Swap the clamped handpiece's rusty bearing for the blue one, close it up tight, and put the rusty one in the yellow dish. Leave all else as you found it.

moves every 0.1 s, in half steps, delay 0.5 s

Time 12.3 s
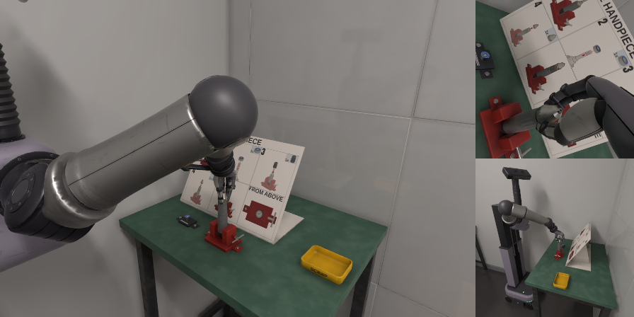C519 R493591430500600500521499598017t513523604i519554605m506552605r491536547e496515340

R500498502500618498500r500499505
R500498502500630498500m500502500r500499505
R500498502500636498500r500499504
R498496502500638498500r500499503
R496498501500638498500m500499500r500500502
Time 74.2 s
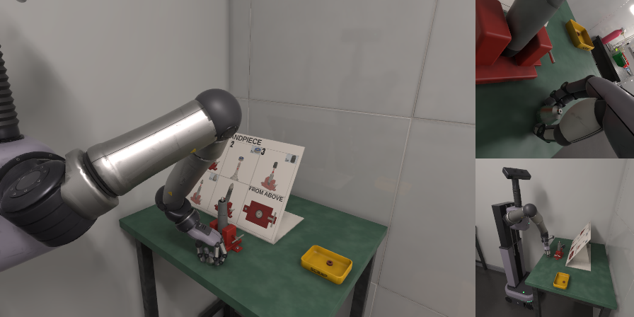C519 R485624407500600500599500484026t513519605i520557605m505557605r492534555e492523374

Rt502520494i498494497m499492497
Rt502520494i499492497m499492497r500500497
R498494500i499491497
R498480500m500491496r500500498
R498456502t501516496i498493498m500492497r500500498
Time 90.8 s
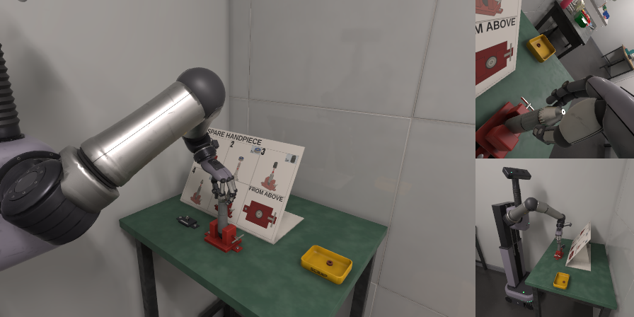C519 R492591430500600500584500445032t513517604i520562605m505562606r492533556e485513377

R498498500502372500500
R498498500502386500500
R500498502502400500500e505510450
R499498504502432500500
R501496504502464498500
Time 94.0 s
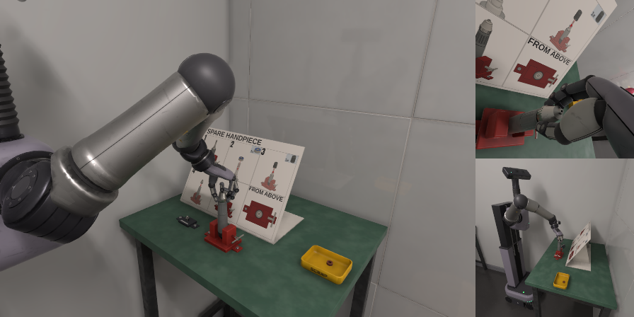C519 R492591430499600500599501512018t512523604i519554605m506553605r492534549e489509362

R498498502498638500500
R498498502500638500500
R498498502500638500500
R500498502500638500500
R500498500500638500500
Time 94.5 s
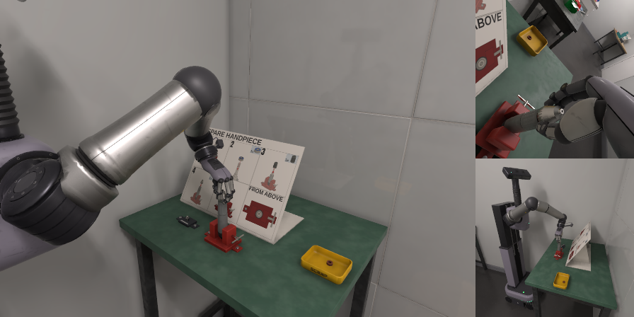C519 R492591430500600500560500420018t511523604i519554605m506553605r492535547e483513381

R500500500500638500500e546526451
R500500500502638500500e563534424
R500500500502638502500e571544399
R500498498502640502500e570546385
R500498498502640502500
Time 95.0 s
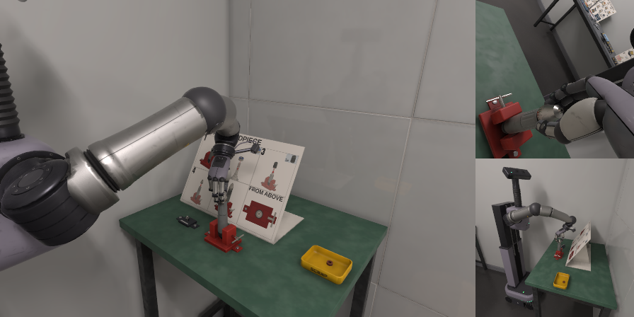C519 R492591430501600500461500408017t513524604i519555605m506553605r492535547e485523386

R500498498502640500500
R498498498502640500500
R498498500502640500500e506478387
R498498500504622503500
R496498499504578503500
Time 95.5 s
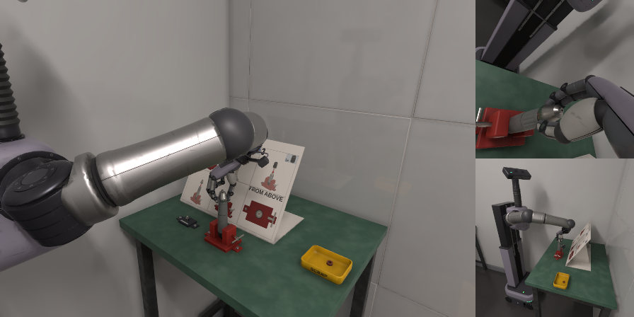C519 R492591430501600499401501487017t513524604i519554605m506553605r492535547e497530370

R496498499
hold
hold
hold
Rt502508498i500496499m499496499
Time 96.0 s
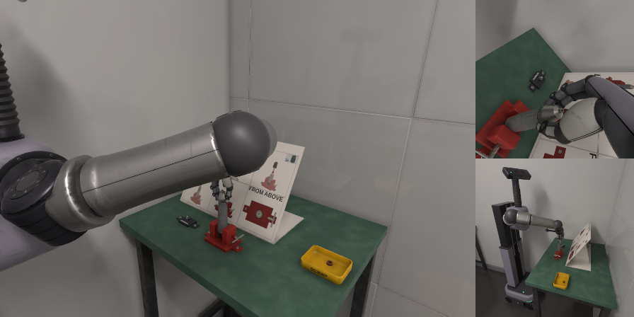C519 R492591430501600499435501576017t512524604i519555605m506553605r492535547e501527346

Rt500501500i500499500m500499500
Rt500499500i500501500m500501500
R498498500500492500500t500498500i500503500m501503500
R498498500500454500500t500497500i500504500m500504500
R498500500500410500500t501494500i500506500m500508500r500500501
R498500502500378500500t501495500i500504500m500507499r500499504
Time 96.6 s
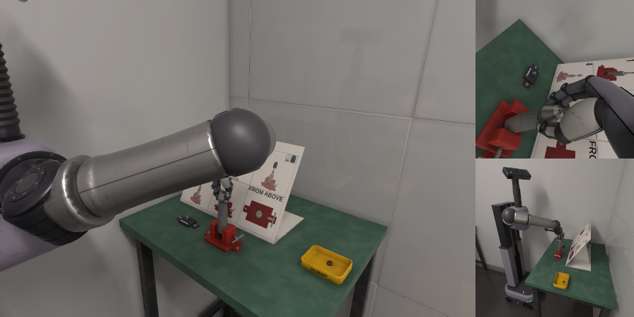C519 R492591430500600500442500582018t512524604i520555605m505553605r492535547e501526343

R498498502500366500500r500498505
R498498502502364500500t500499500i500501500m500501500r500498505
R496498501500362502500r500499505
R496498501500362502500
R496498501498362500500
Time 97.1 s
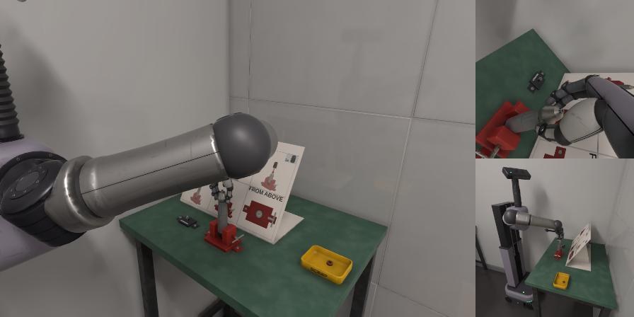C519 R492591430500600499425501566027t512520605i520559605m505558606r492535547e502529347

R498498500500364500500
R498498500500362498500e460482564
R496498499500362498500e452450550
R496496501498362498500e446428539
R498496500498364498500e449422521
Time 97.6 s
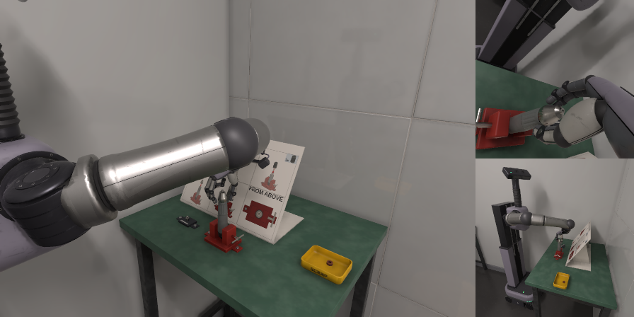C519 R492591430499600500409500459033t513516605i520562605m506562605r492533555e496534374

R498496498498364498500
R500498498500362500500
R500498498500362500500
R498498500500362500500
R496498499500364500500
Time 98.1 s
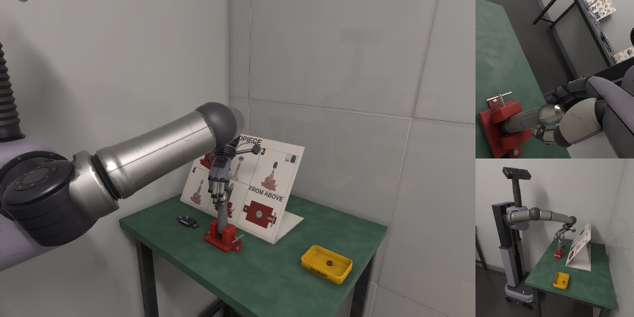C519 R492591431499600501480501402033t513516605i520562605m506562605r492533555e489528384

R496498499500364500500
R498498500500364500500
R498498500500364500500
R496498499500364500500
R496498499500364500500
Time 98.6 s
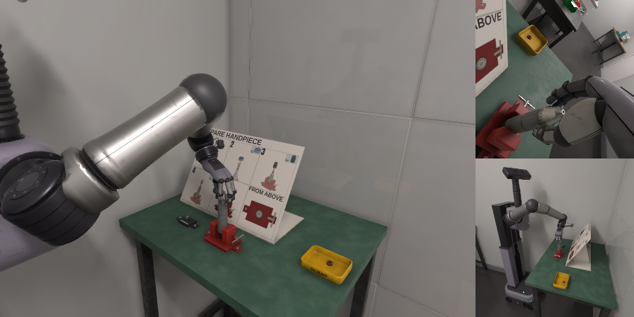C519 R492591430500600500575500434033t513516605i520562605m506562605r492533555e485516379

R496498499500364500500
R498498500502374500500
R498498500502384500500e509514430
R500498502502408500500e497496463
R501496504502444498500
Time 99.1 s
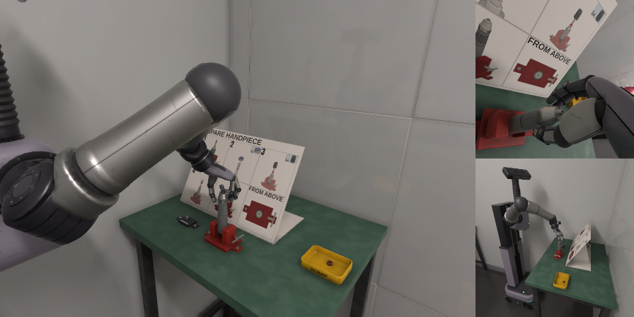C519 R492591430499600499595501531033t513516605i520562605m506562605r492533555e492512359

hold
hold
hold
hold
Rt500505500i500496500m500495500
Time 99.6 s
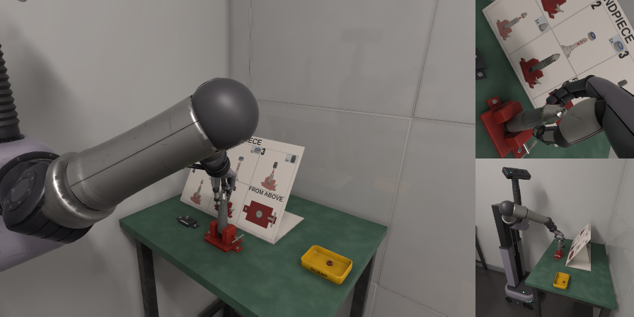C519 R492591430499600499532501595033t513516605i520562605m506562605r492533555e496516341

hold
Rt500505500i500496500m500494500
Rt500505500i500496500m500494500
Rt500505500i500496500m500494500
Rt500499500i500496500m500494500
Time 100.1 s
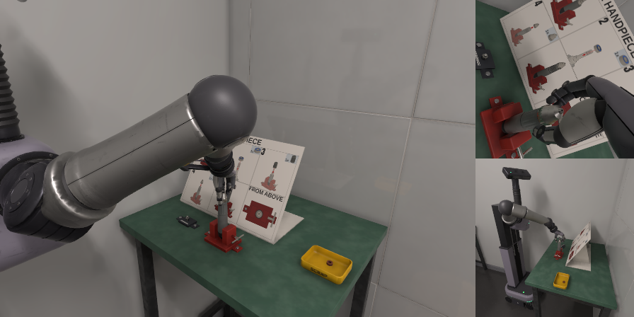C519 R492591430500600500522500598033t513516605i520562605m506562605r492533555e496515340

Ri500496500m500499499
Rt501508498i500498499m500496498
Rt501516496i499496499m499494497r500500498
Rt502522493i499494497m499491496
R496498499500516500500t502520494i499493498r500500497
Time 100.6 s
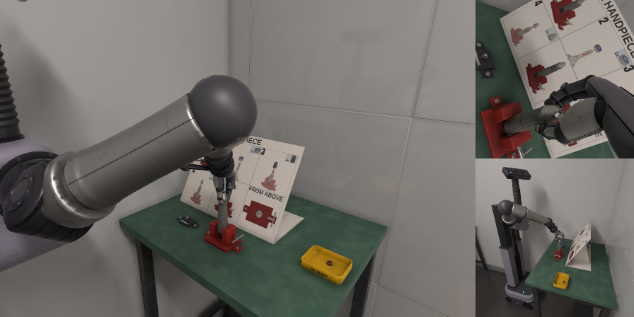C519 R492591430500600500522500598020t513522605i520555605m506554606r492533555e496515340

R496498501500550500500i499492497m500490496e495490517
R498498502500582500500r500500498
R498498502500606500500t503518494r500500498
R498498502500618498500
R498498502500624498500r500500498
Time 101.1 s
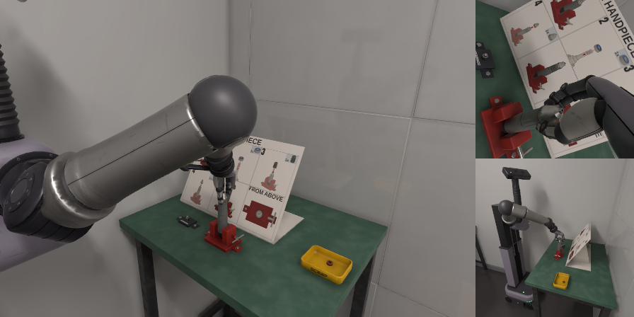C519 R492591430500600500523500597017t512524604i520555605m505553605r492533554e496515340

R498498502500626498500e464482605
R498498502500626498500r500501498
R498498502500626498500
R498498502498626498500
R498498502498628498500
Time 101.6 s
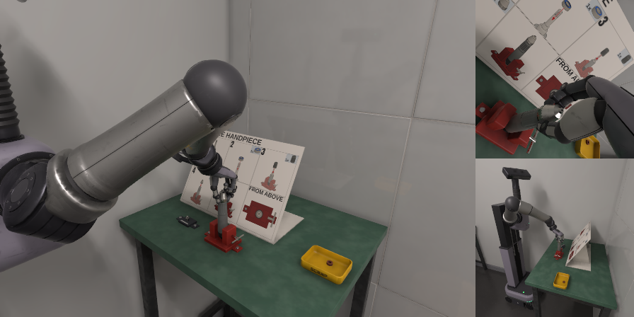C519 R492591430499600499579501561017t512524604i520554605m505553605r492533551e493511350

R498498502498628500500i499493498r500501499
R498498502500628500500
R500498502500626500500
R500498500500626500500
R500498500500626500500t505519494i498492498r499501499
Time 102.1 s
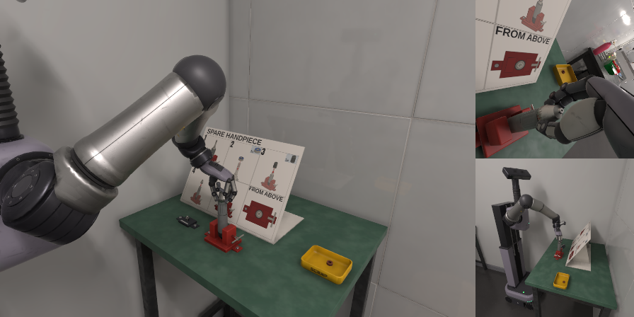C519 R492591430500600500596500471017t512524604i520554604m505553605r492534548e485509371

R498498500500626500500
R500498500500628500500
R500498500500628502500
R500498500500628502500
R500498500500626500500e544522451
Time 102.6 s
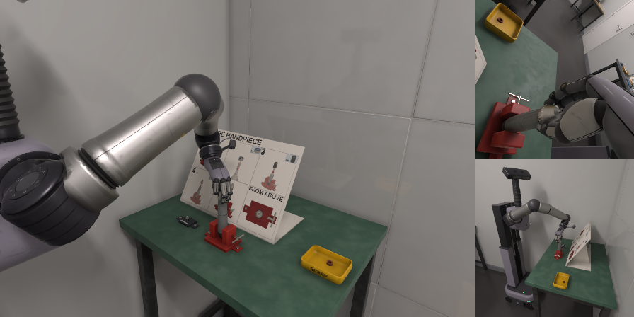C519 R492591430500600500531500405017t511524604i520554605m505553605r492535547e482517384

R498500498500626500500e560532426
R498500498502628500500e570542405
R498498498502626502500e565542392
R498498498502624500500e551528389
R498498500502618500500
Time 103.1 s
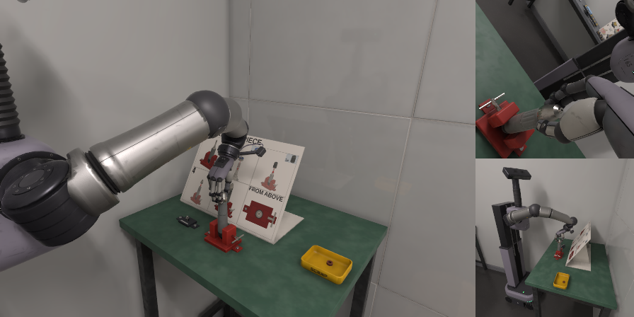C519 R492591430500600500440500420017t512524604i520554605m505553605r491536547e487524384

R498498500502614500500
R498498500502608502500
R498498500502598502500t509519494
R498498500502568502500t512519494
R498498502502536500500
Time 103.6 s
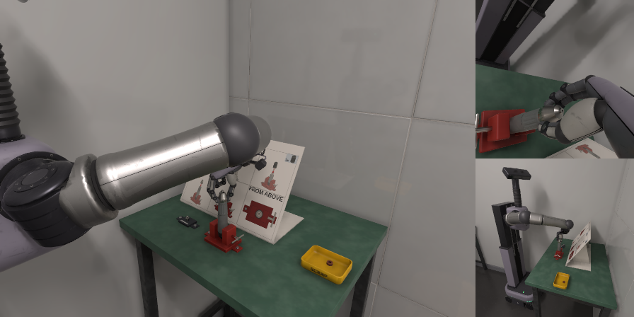C519 R492591430501600499400501502017t510524604i520554605m506554606r491536547e499531365

R498498502t514519494m499488495
hold
hold
R500498502500512500500
R500498502500524500500
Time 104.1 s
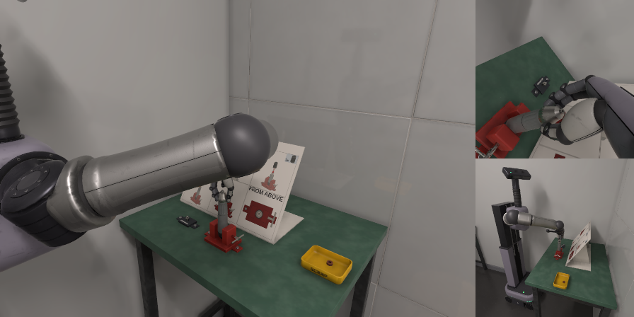C519 R492591430500600499424500565017t507524604i520553605m506555606r491536547e502528348

R500498502500532500500
R500498502500530500500
R500498502500520500500
hold
Rt511519493m499488495
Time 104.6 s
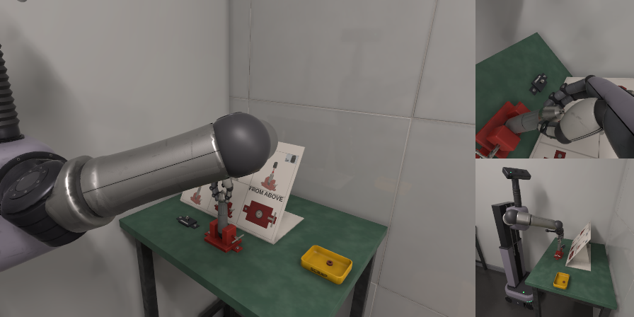C519 R492591430500600500428500569017t511524604i520553605m506555606r491536547e501528346

hold
hold
Rt506510498i499497499m500494498
Rt499500500i501500500m501500500
Rt500498500i500502500m500501500
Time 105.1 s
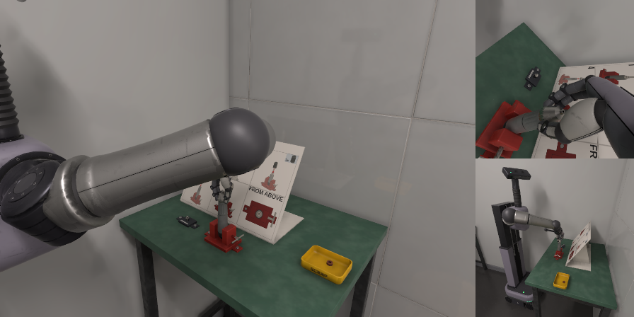C519 R492591430500600500439500579016t511524604i520552605m505554606r491536547e501526343

R499496504500502498500t500497500i500503500m500503500
R500480502t501497500i499504500m500505500
R498460500t501493500i499508500m500508500r500499502
R496436497502500498500t501486500i499516501m500515500r500499504
R491420492507500495500t501479500i500522501m500521500r500499504
R480414474523500484500t501482500i500517500m500517499r501499505
R468416451540500473500r501499504
R458424439551500467500r500499504
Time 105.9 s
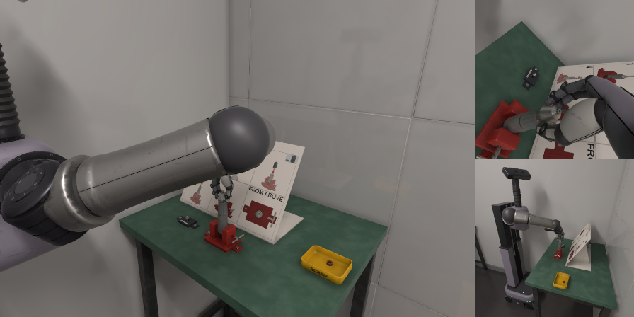C519 R492589430500600500440500580024t511521605i521557605m505558606r491536547e501525343

R454434439553500465500e480566366
R458450454544498471500e486582398
R471466468532500479500r500500501e490578431
R484482485518500489500e494550466
R493492495507500495500
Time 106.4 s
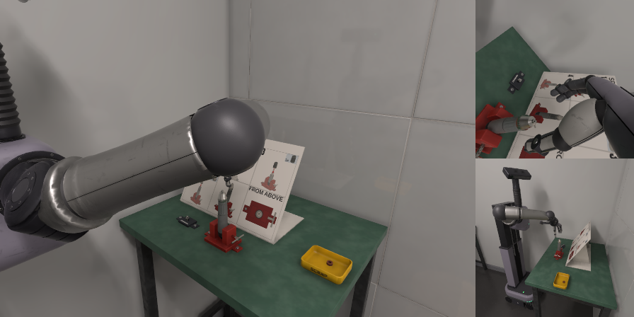C519 R489571424514597520440492579070t512498605i520580605m505581605r492534554e497523325

hold
hold
hold
hold
hold
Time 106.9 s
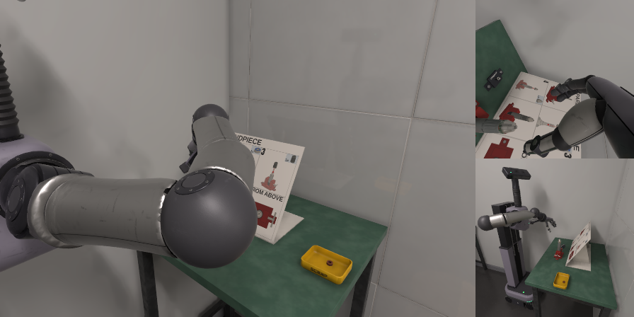C519 R484563417527587542438483576070t512498605i520580605m505581605r491534556e494536310

hold
hold
hold
hold
hold
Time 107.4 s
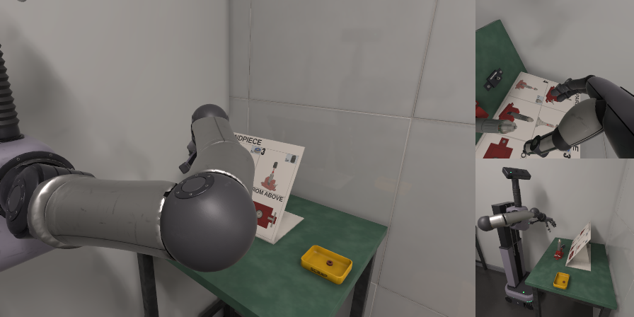C519 R483563417527587542438483576070t512497605i520580605m505581605r491534556e494536310

hold
hold
hold
hold
hold
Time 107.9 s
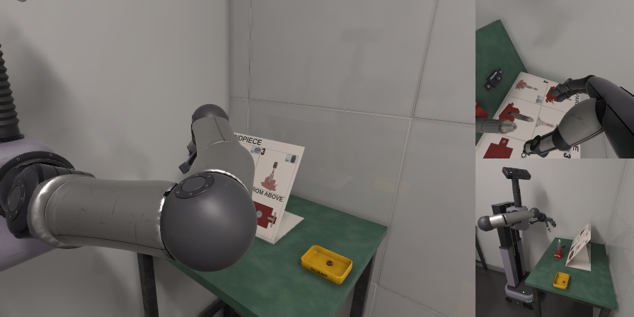C519 R483563417527587542438483576070t512497605i520580605m505581605r491534556e494536310

done
